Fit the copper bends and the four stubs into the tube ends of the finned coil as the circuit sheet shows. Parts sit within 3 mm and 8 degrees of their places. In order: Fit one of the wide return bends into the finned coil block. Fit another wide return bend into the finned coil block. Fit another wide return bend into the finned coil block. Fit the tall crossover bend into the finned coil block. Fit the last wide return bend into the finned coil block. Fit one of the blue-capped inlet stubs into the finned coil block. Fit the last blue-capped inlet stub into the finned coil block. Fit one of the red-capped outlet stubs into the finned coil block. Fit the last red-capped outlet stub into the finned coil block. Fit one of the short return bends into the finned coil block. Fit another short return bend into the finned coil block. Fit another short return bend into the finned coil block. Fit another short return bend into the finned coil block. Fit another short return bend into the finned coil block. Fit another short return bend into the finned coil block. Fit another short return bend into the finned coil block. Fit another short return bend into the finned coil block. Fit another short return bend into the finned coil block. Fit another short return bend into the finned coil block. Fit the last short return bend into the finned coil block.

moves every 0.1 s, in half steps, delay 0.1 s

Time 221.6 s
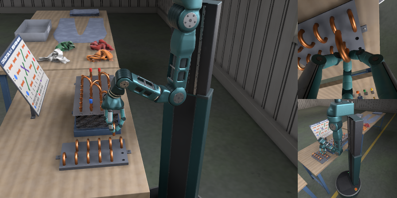C527 R470683539504597476576482438007t500490652i511506652m489506652e537652563

R452446577
R449446578t500508496i489493494m511494494
R449448580i490494495m509495495
R449452580t500507497i491495495
R449454580
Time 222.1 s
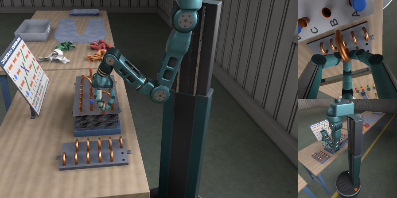C527 R456668561504597477576482438007t500490652i511506652m489506652e519649564

R451454581
R454470573
R460500562
R468524551
R474534542t500509495i489493493m511494493
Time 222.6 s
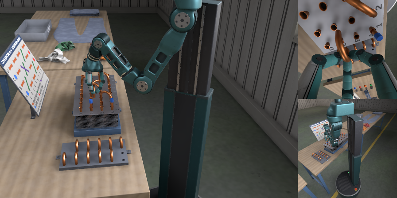C527 R443660581505597477576481438007t500489652i511506652m489506652e503643573

R480536531t500510495i487492493m512493493
R486532522t500510494i487492492m513493492
R494522513
Rt500507497i491495495m509495495
hold
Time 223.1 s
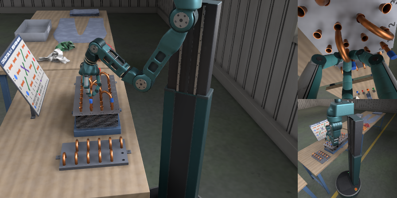C527 R438668589504597477576482438006t500490652i511506652m489506652e503643576

hold
hold
R498506500505500497500
R498514502507500495500
R498520502505500497500
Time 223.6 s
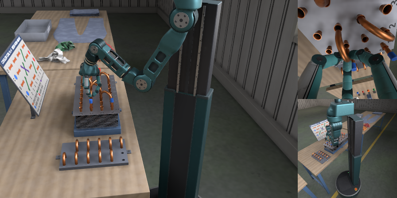C527 R438668589504597477576482437007t500490652i511506652m489506652e503643575

R500524500
R500522500
R500520500
R500512500
hold
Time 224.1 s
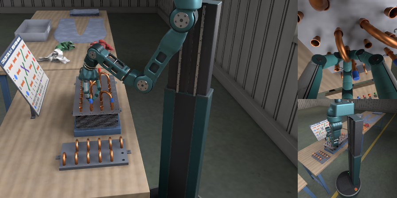C527 R438675590507598480575482437007t500490652i511506652m489506652e505644574

Rt500508495i489494494m510494494
Rt500509495i488493493m512493493
Rt500507496i490494495m509495495
Rt500502499i497498498m503498498
Rt500499500i501500500m499500500
Rt500499500i501501500m499501500
Rt500498500i502501500m498501500
Rt500497500i502501500m498501500
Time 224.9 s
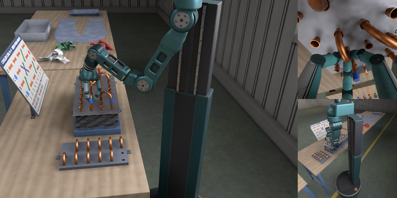C527 R438675590506598480575482437010t500488652i512507652m488507652e505644574

Rt500493500i505503500m495503500
Rt500490500i507504500m492504500
Rm495503500
R500498500m497502501
R500494500
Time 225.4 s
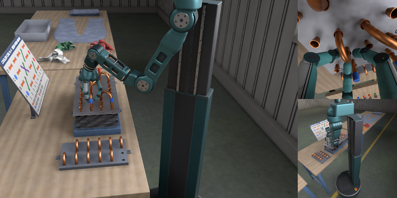C527 R438675590506598480575482437027t500478652i519511652m481511652e505644574

R496476501
R494456501
R501450494502504500500
R514458480506506501500
R538474458510510502500
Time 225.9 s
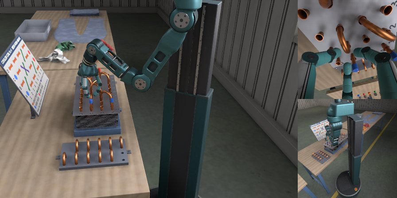C527 R437669590506598480575483436030t500477652i520512652m480512653e502642575

R562490438510512502500
R572510428511514504500
R572528428511514504500
R569544431510514502500
R565552434509514504500
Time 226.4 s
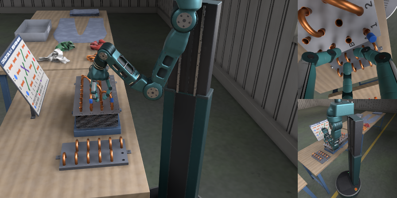C527 R450666576500599490568492427030t500477652i520512652m480512653e516649565

R562558438511514504500
R560562440511514504500
R554572447509514506500
R545580455509514506500
R537580464507514505500
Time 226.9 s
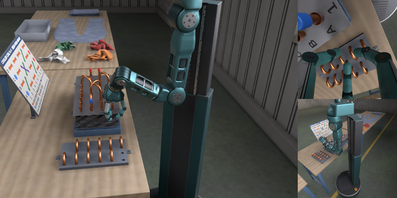C527 R469683558494600502557504418030t500477652i520512652m480512653e539652564

R532574471505512505500
R523566484504506503500
R515558495502502500500
R510544500
R506530501
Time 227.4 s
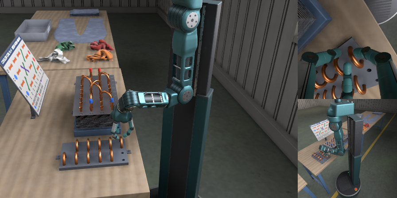C527 R477703552491599508549511414030t500477652i520512652m480512653e546652567

R502516500
hold
R500500500
hold
Rt500502500i498499500m503498500
Rt500504500i496498500m505497500
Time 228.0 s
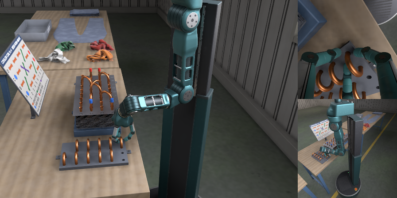C527 R478707552491599508549511414030t500477652i520512652m480512653e547652568

Rt500504500
R500498502t500504500i496498500m505497500
Rt500504500i496498500m505497500
Rt500504500i496498500m505497500
Rt500504500i496497500m505497499
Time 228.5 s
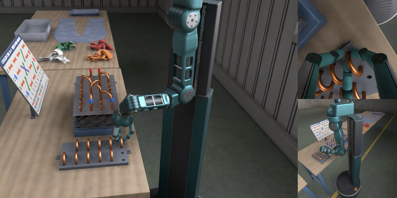C527 R478707552491599508549511414016t500483652i515508652m487508653e547652568

Rt500504500i496497500m505497499
Rt500504500i498499500m501500499
Rt500504500i500500499
Ri500500499
Rt500503498i493496496m508496496
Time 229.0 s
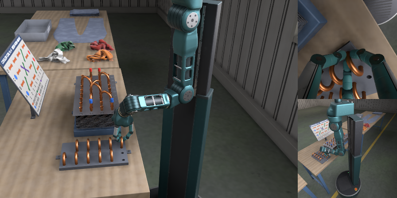C527 R478707552491599508549511414010t500489653i513507653m488507653e547652568

Rt500506496i487493494m513493494
Rt500509494i484491491m516491491
R500496500t500509495i485492492
R500476500i485492492
R499452506500502502500
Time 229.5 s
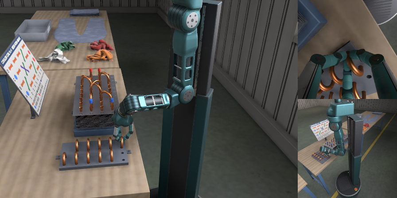C527 R478706552491599508549511414007t500490651i511507652m490506652e547652568

R497430518
R493416529502500502500i485492492
R489408537501500504500
R488408543502500502500
R487410548502500502500
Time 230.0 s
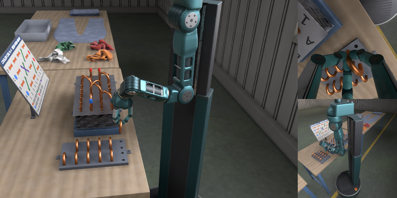C527 R476687558489599508549512413007t500490651i511507653m490506652e547652567

R484414554
R483418558502500500500
R482424564
R479438571
R477456581502500498500
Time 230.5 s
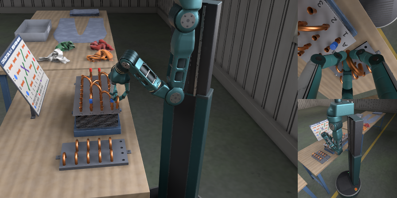C527 R471662575487599508549513414007t500490651i511507653m490506652e536652563

R473474591503500496500
R472488597
R472498599501500496500t500508496i485493491m515493491
R472506597501500496500i485493491m515493491
R475518585501500496500i485493491m515493491
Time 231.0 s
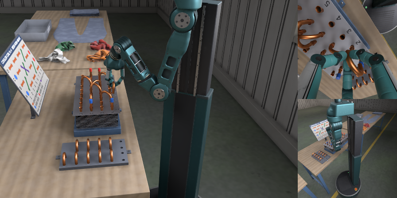C527 R465657598491599508549512414007t500490651i511507653m490506652e523650568

R479530569501500496500i485493492m515493492
R485540550i485493492m515493492
R490544535500500498500i485493492m515493492
R494540521i485493492m515493492
R496528513500500498500i484493491m515493491
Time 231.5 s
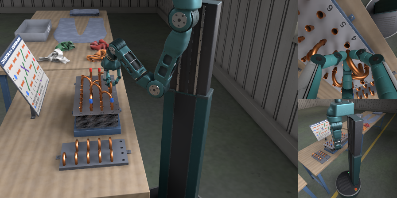C527 R459666616495600508550509414007t500490651i511507652m490506652e520649574

R497516506i484493491m515493491
Ri484493491m516493491
Ri484493492m515493492
Ri484493492m515493492
Ri484493491m515493491
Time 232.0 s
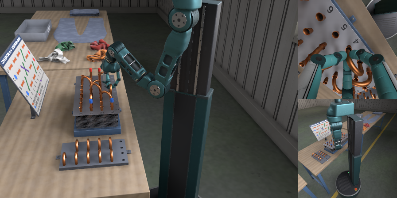C527 R459669617495600508550509414007t500490651i511507653m490506652e521649574

R498502502495500495500i484493491m516493491
R496508501490500490500i484493491m516493491
R498512502491500492500i484493491m515494491
R500512500i484493491m515494491
R500514500i484493491m516494491
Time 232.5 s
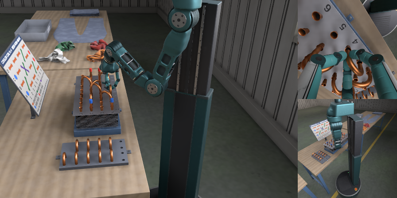C527 R458671617500600503550502413006t500490651i511507653m490506652e518648576

R500518498i484493491m515494492
R500518498i484493491m515494492
R500516500i484493491m515494492
R500510500i484493491m516494491
Ri484493491m516494491
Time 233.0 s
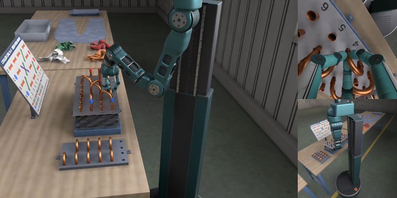C527 R458675617500600503550502413006t500490651i511506653m490506652e520649575

Ri484493491m516494491
Ri484494491m516494492
Rt500506497i488495494m512495494
Rt500502499i496498498m504498498
Rt500499500i501500500m499500500
Rt500499500
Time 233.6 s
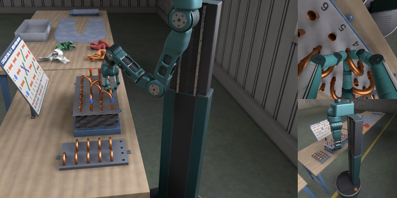C527 R458675617500600503550503413007t500490651i512507653m490506653e520649575

Rt500498500i501501500m499501500
Rt500497500i502501500m498501500
Rt500494500i505503499m495503499
Rt500491500i507504499m492505499
Rt500492501i506503500
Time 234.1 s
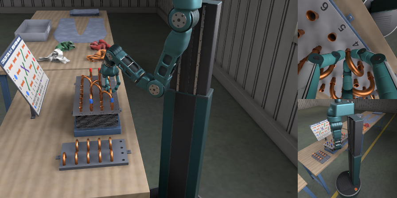C527 R458676617500600503550502413013t500486652i514508653m487507653e520649575

hold
R500494500
R496474499
R491454492
R492444476502500500500
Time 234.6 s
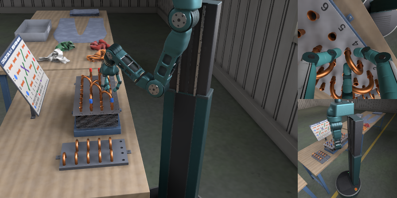C527 R458673617500600503550502413030t500477652i520512652m479512652e519649575

R496446455504498503500
R503456429506500503500
R509470406506500503500
R511486394506500503500
R511500392506500503500
